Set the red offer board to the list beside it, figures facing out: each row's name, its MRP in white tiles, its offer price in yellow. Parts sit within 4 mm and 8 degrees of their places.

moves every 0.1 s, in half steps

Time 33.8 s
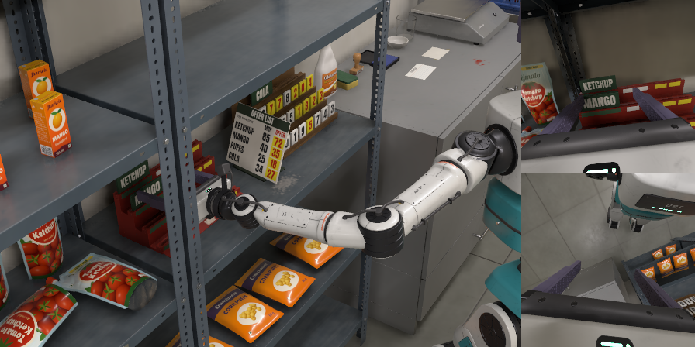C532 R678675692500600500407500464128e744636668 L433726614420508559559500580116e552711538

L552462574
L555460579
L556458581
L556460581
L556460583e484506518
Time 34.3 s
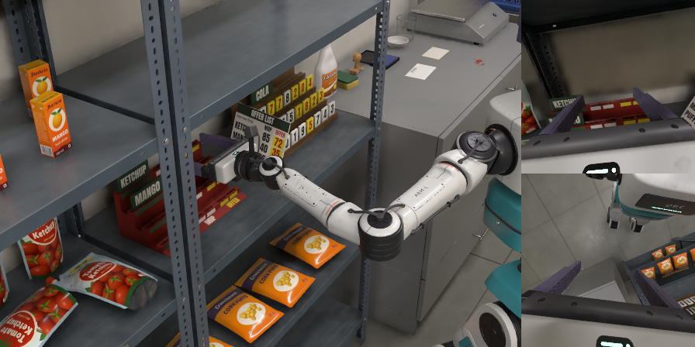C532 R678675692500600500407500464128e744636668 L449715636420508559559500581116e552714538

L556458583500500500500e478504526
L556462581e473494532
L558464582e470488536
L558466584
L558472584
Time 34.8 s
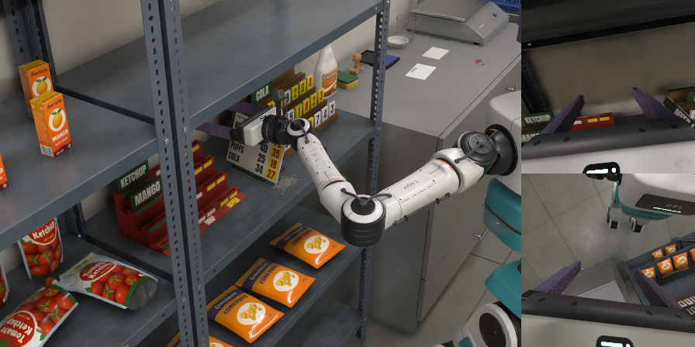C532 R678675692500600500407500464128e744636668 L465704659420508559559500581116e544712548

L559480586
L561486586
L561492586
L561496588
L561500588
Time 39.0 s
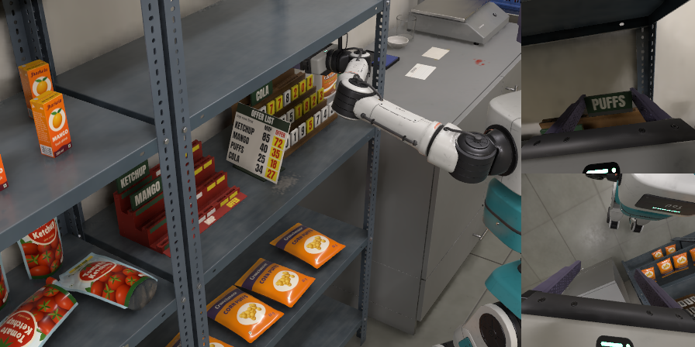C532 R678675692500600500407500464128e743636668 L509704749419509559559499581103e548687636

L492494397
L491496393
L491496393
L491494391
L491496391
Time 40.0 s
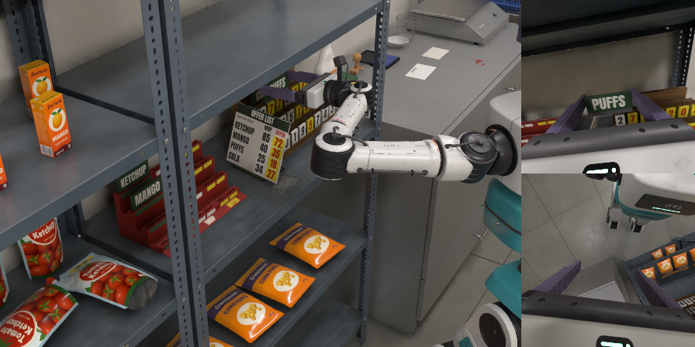C532 R678675692500600500407500464128e744636668 L501701690419509558559501581103e532695580

L445500405
L440500410
L438502410e540558407
L439504412
L439510412
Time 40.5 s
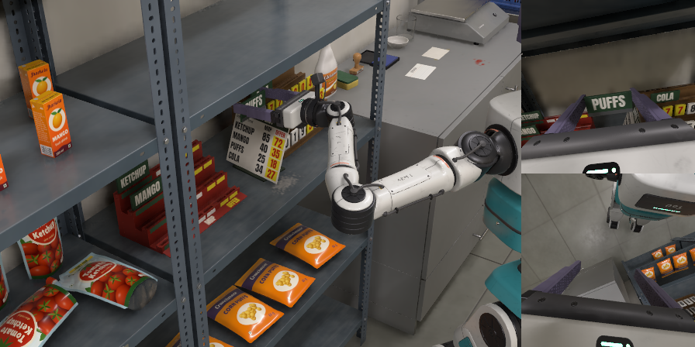C532 R678675692500600500407500464128e744636668 L485701665419509558558501581103e541710552

L437520413
L439526414e551536442
L442534416499498502500e549532450
L442540418e546522455
L443544420e540510463
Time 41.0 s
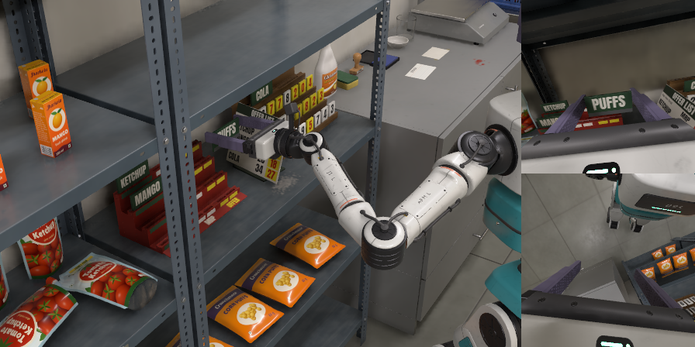C532 R678675692500600500407500464128e744636668 L468709642419509558558503581103e555719537

L443544420e535502468
L443544420e529498474
L443546422e520490481
L445546421498500500500e513488486
L448546424e506488492
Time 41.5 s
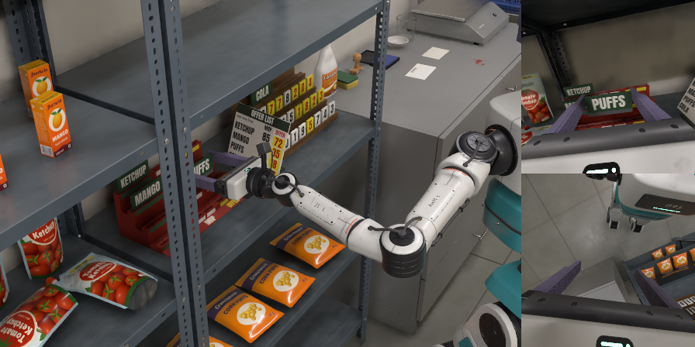C532 R678675692500600500407500464128e744636668 L452722620419509558558503581103e562717530

L449540428e501486496
L452532448
L454524474
L453514493
L453510502
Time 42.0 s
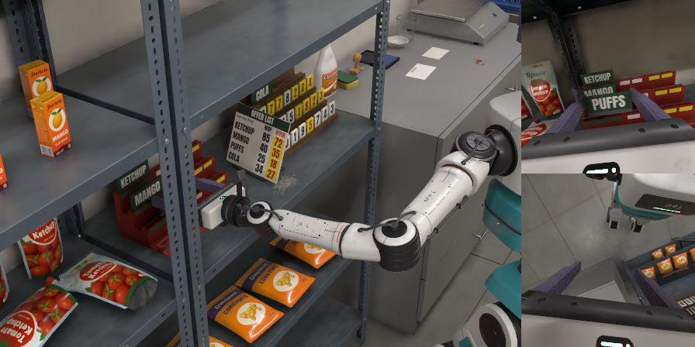C532 R678675692500600500407500464128e743636668 L438730608419509558559503581103e558715533

L460508496
L470510481
L482508478
L493504487
hold
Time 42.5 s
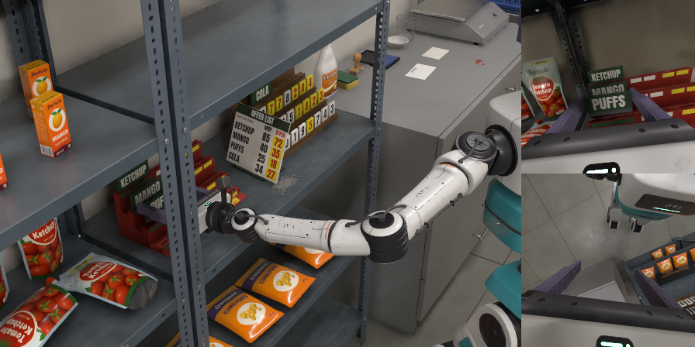C532 R678675692500600500407500464128e743636668 L431732605419509558558503581103e554714536

hold
hold
L502504500
L502508500
L499510502500502500500
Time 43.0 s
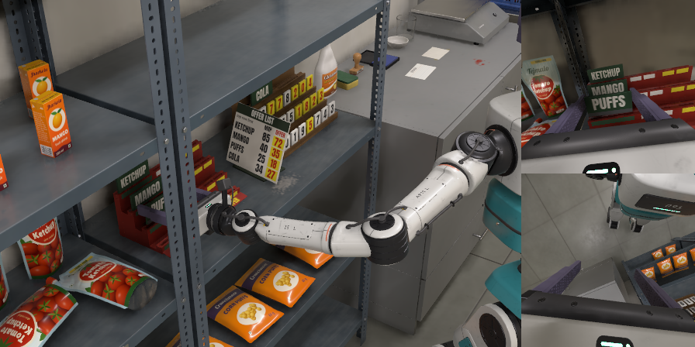C532 R678675692500600500407500464128e743636668 L431733605419509558558503581103e554714536

L495508505
L495510505
L498514500
L502510501
L503506503
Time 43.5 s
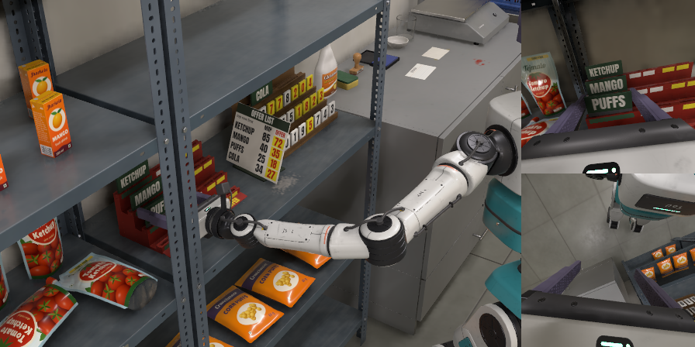C532 R678675692500600500407500464128e743636668 L431736606419509558559503581103e553716537

L501504504503500497500
L500506500507500494500
L500510498
L500508498
L500504500
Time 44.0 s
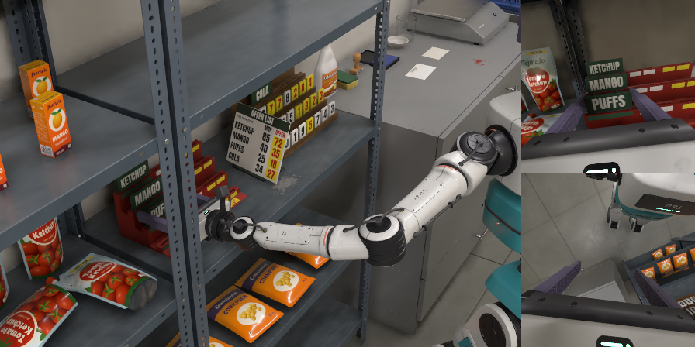C532 R678675692500600500407500464128e743636668 L431738606420509559559499581103e553717538

hold
hold
hold
L500500500500500500513
hold
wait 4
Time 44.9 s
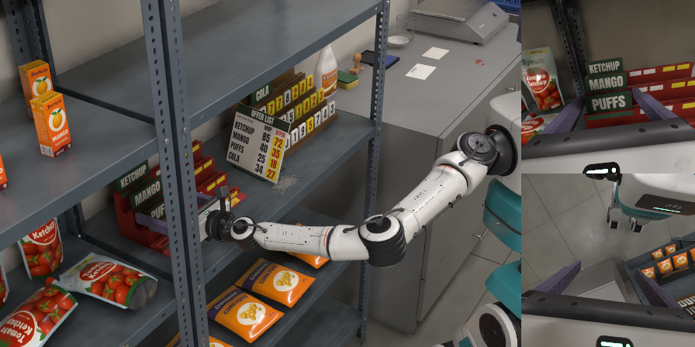C532 R678675692500600500407500464128e743636668 L431738606419509559559499581116e553717538

L500488498
L500468498
L504460507
L511466518
L519478518
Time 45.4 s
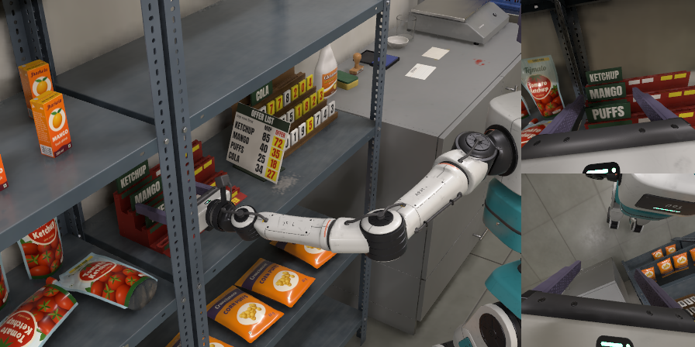C532 R678675692500600500407500464128e743636668 L432731607420509559559500581116e553712536

L530490513
L543494506
L549492500
L550486510
L546478536
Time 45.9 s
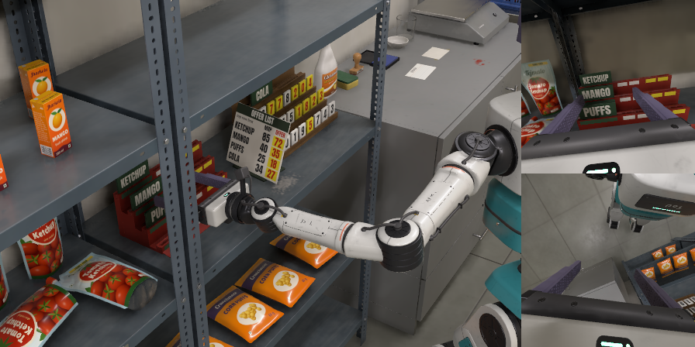C532 R678675692500600500407500464128e743636668 L443728610419509558558499581116e561714530

L548470560500500500500e508524500
L554464575e502534508
L557460580500500500500e491526515
L560458582500498500500
L560460584
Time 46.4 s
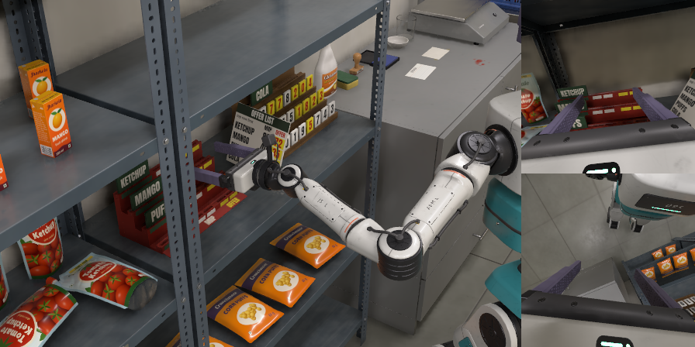C532 R678675692500600500407500464128e744636668 L459718629418509557557499582116e560721533

L558462582
L558466582500500500500e462498536
L561470586e456498546
L561476588
L561484588500498500500
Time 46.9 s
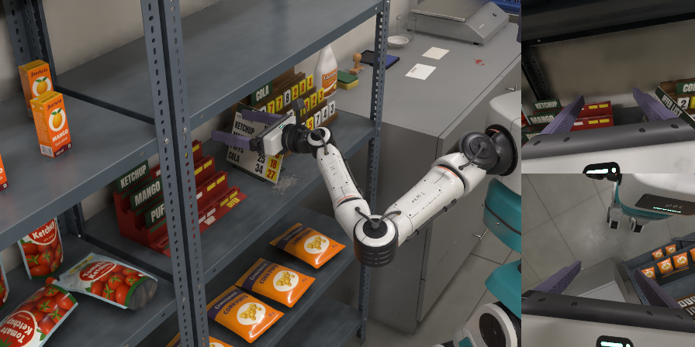C532 R678675692500600500407500464128e744636668 L475709653418509557557500582116e549720544

L563492587
L563496587
L561500588500500500500
L562500590
L562502592498498500500
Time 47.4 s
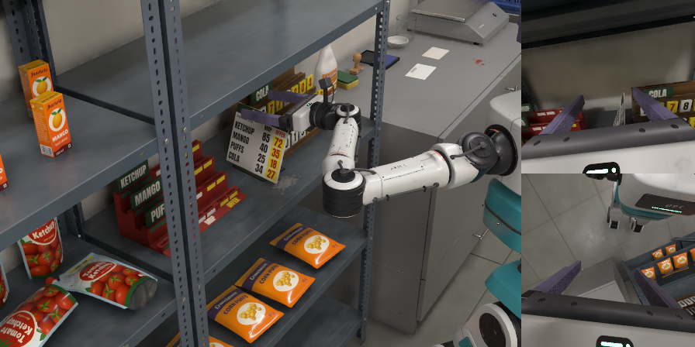C532 R678675692500600500407500464128e743636668 L493707677417509555556499583116e535702566

L562504590
L554508592
L543516596500500500500
L523530599
L502542597e516486605
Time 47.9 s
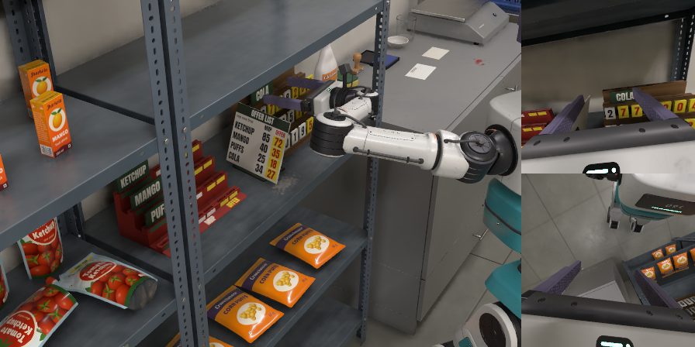C532 R678675692500600500407500464128e743636668 L506712703416508554554500584116e533689600

L485546586500500500500e518496586
L473544571
L460534553
L453516541
L456504530
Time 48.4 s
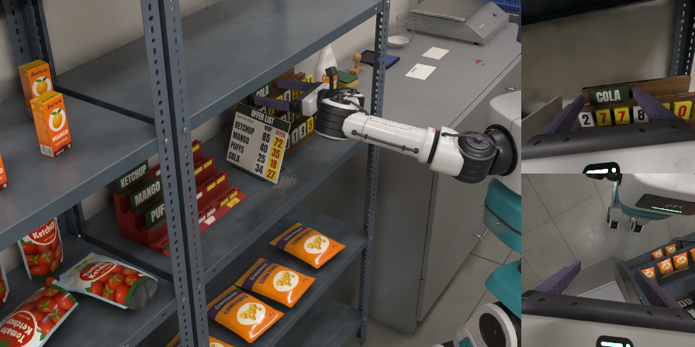C532 R678675692500600500407500464128e744636668 L498721722416508553553500585116e537690617

L466500519
L478498512
hold
hold
L500500498
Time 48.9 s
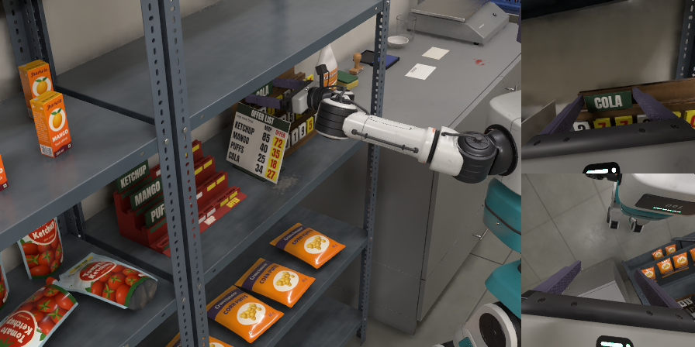C532 R678675692500600500407500464128e744636668 L493721725416508554554500584116e537691618

hold
L500500500500500500474
L500500500
hold
hold
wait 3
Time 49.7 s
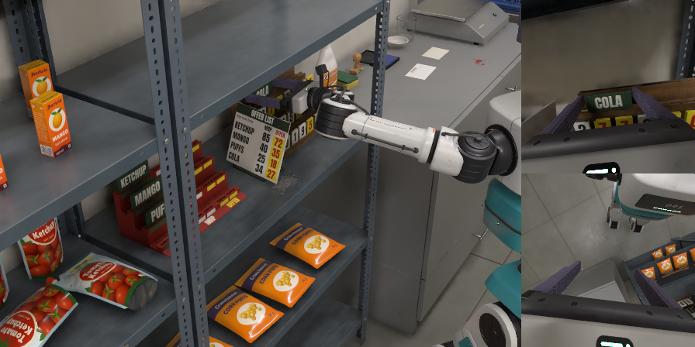C532 R678675692500600500407500464128e744636668 L493721725416508554554500584104e537691618

hold
hold
hold
L500488500
L500470500
L505462497
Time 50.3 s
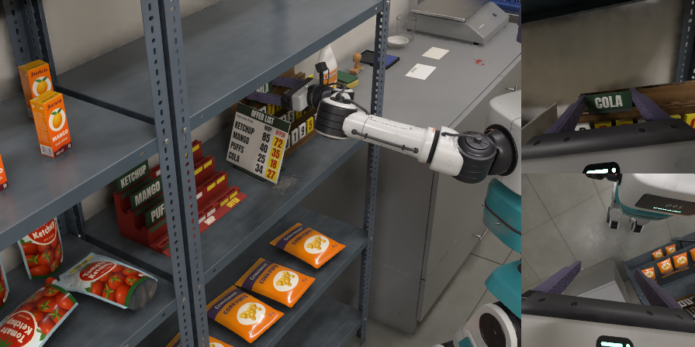C532 R678675692500600500407500464128e744636668 L493718725416508554554500584103e537690618

L515468488
L526472471e496480476
L531470451e489484457
L530466432e485490440
L526462415
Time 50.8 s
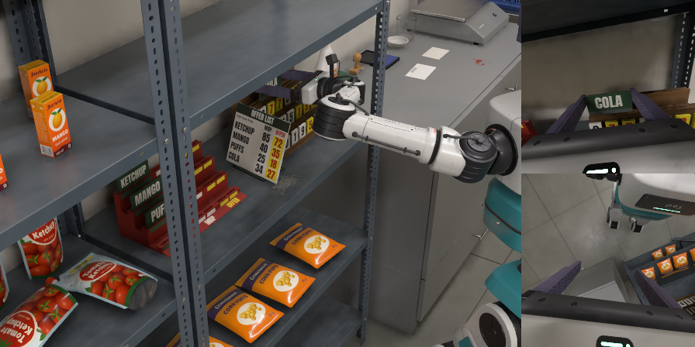C532 R678675692500600500407500464128e744636668 L499709714416509554554500584103e535686608

L517466405
L504468402
L487472400
L471480400498498500500
L458488406
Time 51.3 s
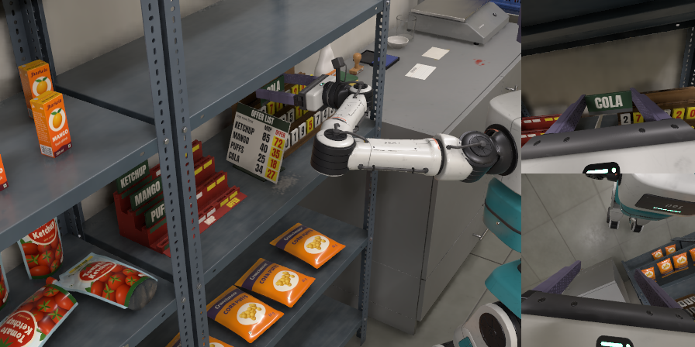C532 R678675692500600500407500464128e744636668 L499701687416509554554501584103e532693579

L448494410
L443500411500500502500
L439504412e539574410
L441508414e545572418
L445516415e550566430
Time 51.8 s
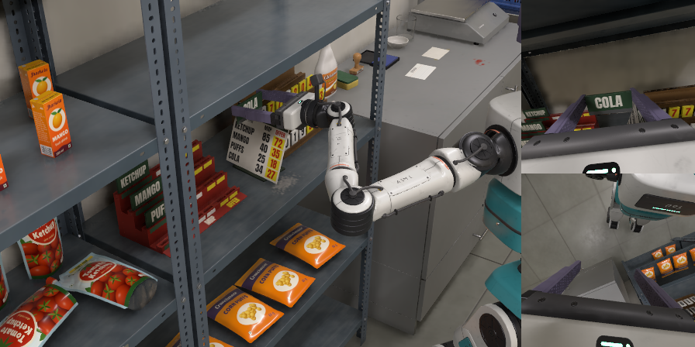C532 R678675692500600500407500464128e743636668 L483702663416509554554501584103e541712553

L447526414e554556437
L449534414499498502500e557548440
L456542414e559538446
L459548418e558530450
L461552419e555524457
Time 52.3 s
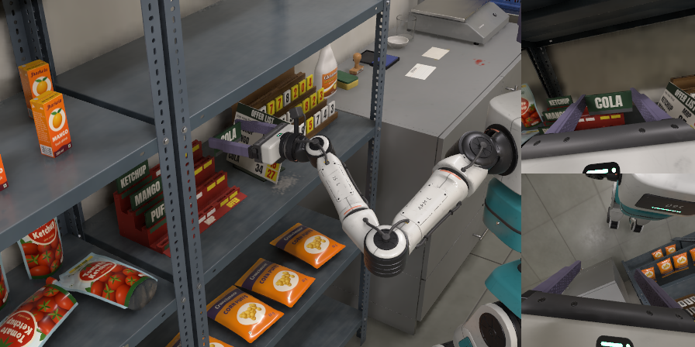C532 R678675692500600500407500464128e744636668 L470712639416508554554502584103e557725537

L460554417e552516462
L460554417e547508465
L461554419e540504471
L461552419498500500500e533500477
L463554419e527496483
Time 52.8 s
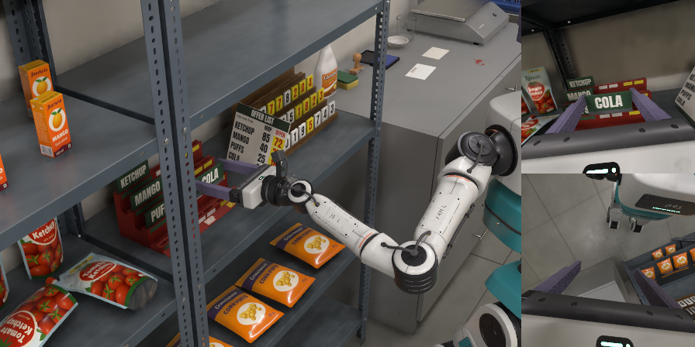C532 R678675692500600500407500464128e743636668 L459727617416508554554503584103e569727528

L464550424e519494487
L467544434e511498493
L466534455
L462524479
L458514496
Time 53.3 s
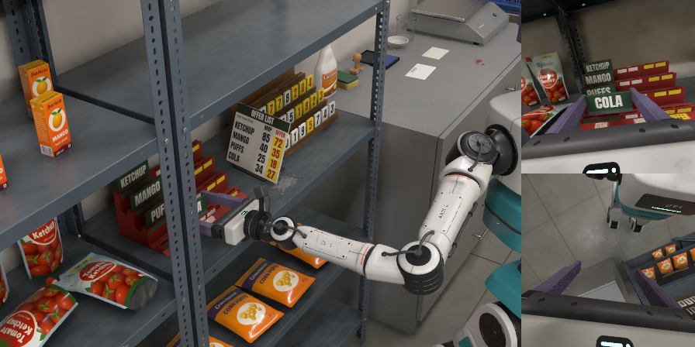C532 R678675692500600500407500464128e744636668 L449738602416508554554503584103e570726527

L455510503
L462510495
L472510480
L484508477
hold
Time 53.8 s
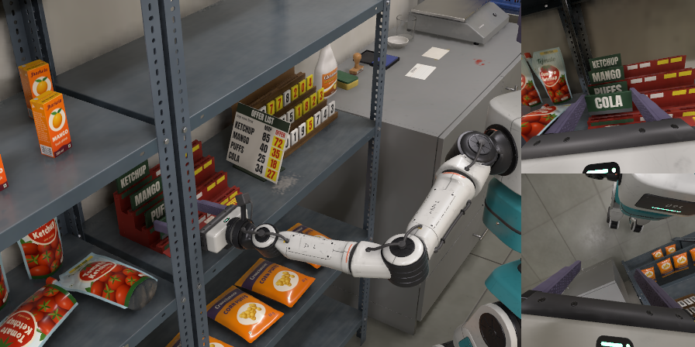C532 R678675692500600500407500464128e744636668 L440740599416508554554503584103e564724531

hold
L500500500
hold
L500504498
L501510498
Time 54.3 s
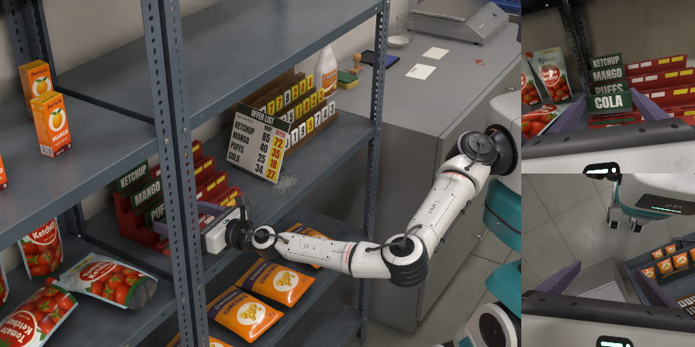C532 R678675692500600500407500464128e744636668 L440741599416508554554503584103e564724531

L500512500
L497508503
L495508503
L497512503
L500512502
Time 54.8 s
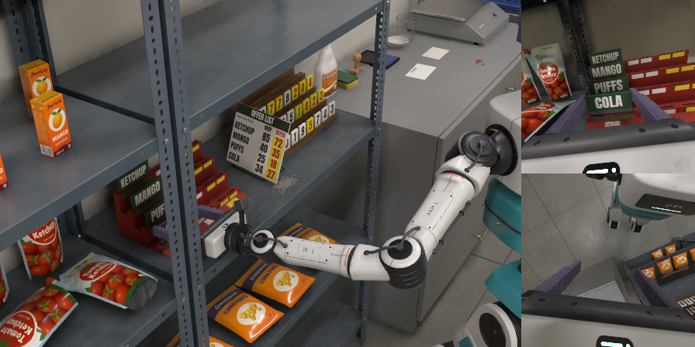C532 R678675692500600500407500464128e744636668 L439744599416508554554503584103e563726532

L503506503
L503506503
L500506502503500497500
L498508499505500497500
L498508499
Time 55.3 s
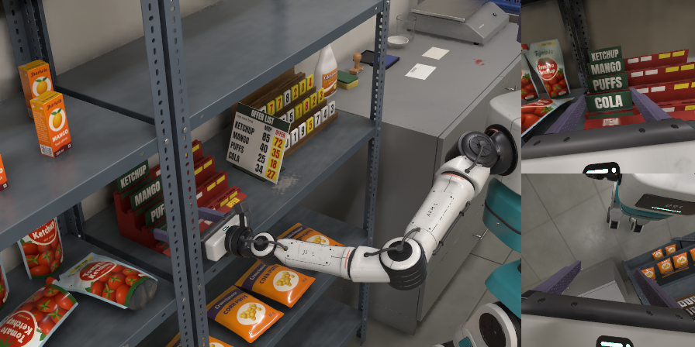C532 R678675692500600500407500464128e744636668 L439746599416509554554500584103e563728532

L500506498
hold
hold
hold
L500500500500500500513
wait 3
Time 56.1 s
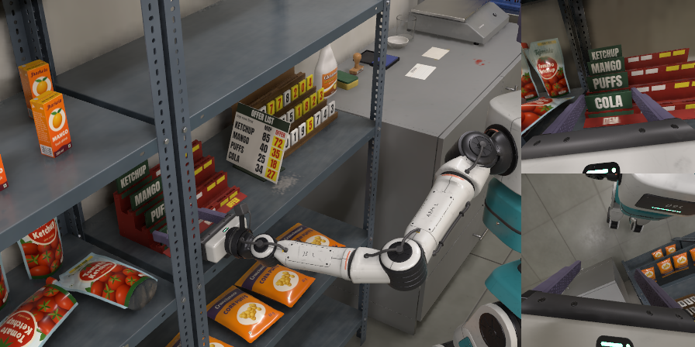C532 R678675692500600500407500464128e744636668 L439747599416509554554500584116e563728533

hold
hold
L500490500
L500470500
L503460505
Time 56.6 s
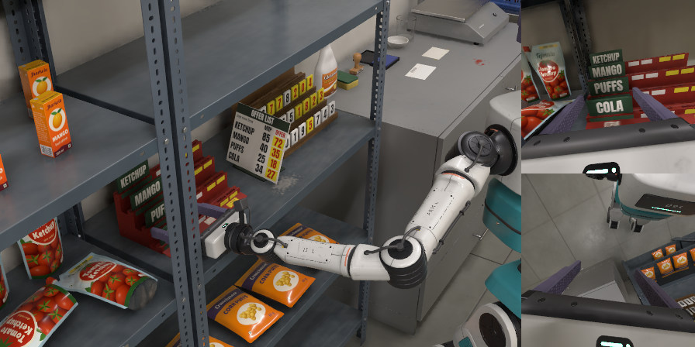C532 R678675692500600500407500464128e744636668 L439742599416508554554500584116e563726532

L510466516
L519478520
L532490513
L541496500
L543498489
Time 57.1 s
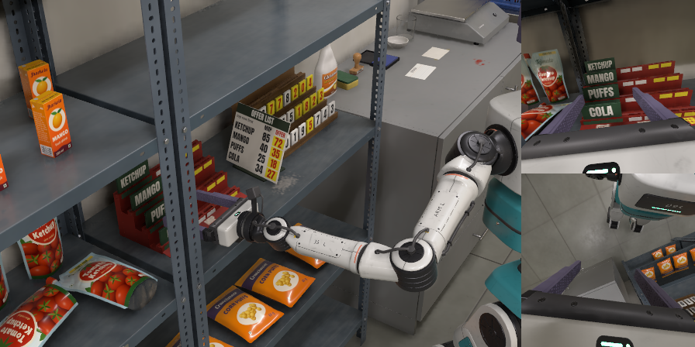C532 R678675692500600500407500464128e744636668 L447738602416509553554500584116e568725528

L534500487
hold
L502500500
hold
hold
